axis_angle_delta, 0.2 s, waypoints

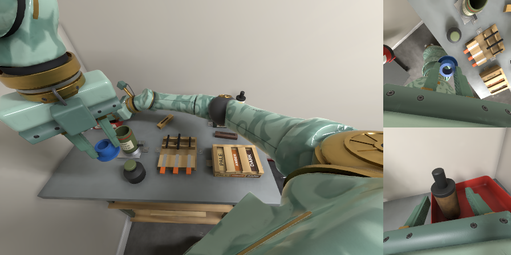R 737 -31 60, 58 75 -31, 79 -61 -1, 73. L 381 -8 238, 0 0 -100, 5 -100 0, 29. Base. Head -37 47. Camera 161 -47 450, 55 -41 -73, -60 -80 0

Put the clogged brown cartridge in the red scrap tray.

right position: -2.3 -2.8 1.6; rotation: -0.85 0.25 0.47 0.6
left position: 0.0 -0.1 0.0; rotation: 0.87 -0.46 -0.17 0.1; gripper: 0.0
base: 0.0 0.0 0.0
